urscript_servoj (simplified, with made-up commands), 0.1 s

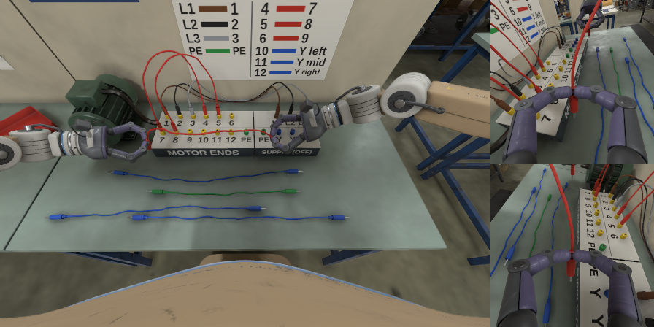R joints 77 39 -93 88 -31 26 139, 446 -69 139, 4 85 -53, 99 3 12, 2, tips 0 -10 130, 0 8 130. L joints 58 68 -85 87 -11 47 134, 434 264 143, 29 -92 -28, -96 -25 -16, 1, tips 0 10 130, 0 -8 131. Torso joints 507. Base. Head 0 57. Camera 91 1 563, 54 0 -84, 0 -100 0
right: servoj([1.3432, 0.6840, -1.6186, 1.5327, -0.5444, 0.4478, 2.4280])
right: rq_move(252)
right: set_thumb([0.000, -0.010, 0.130])
right: set_index([0.000, 0.008, 0.130])
left: servoj([1.0119, 1.1837, -1.4898, 1.5172, -0.1994, 0.8286, 2.3328])
left: rq_move(253)
left: set_thumb([0.000, 0.010, 0.130])
left: set_index([0.000, -0.008, 0.131])
set_torso([0.507])
set_base([0.000, 0.000, 0.0000])
set_head([-0.0008, 0.9986])

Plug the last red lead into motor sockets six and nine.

right: servoj([1.2629, 0.6388, -1.5355, 1.4862, -0.4385, 0.4374, 2.4888])
right: rq_move(255)
right: set_thumb([0.000, -0.001, 0.124])
right: set_index([0.000, -0.007, 0.120])
left: servoj([0.8202, 1.1759, -1.3546, 1.6183, 0.0549, 0.6728, 2.5680])
left: rq_move(255)
left: set_thumb([0.000, -0.004, 0.120])
left: set_index([0.000, 0.015, 0.114])
set_base([0.000, 0.000, -0.0003])
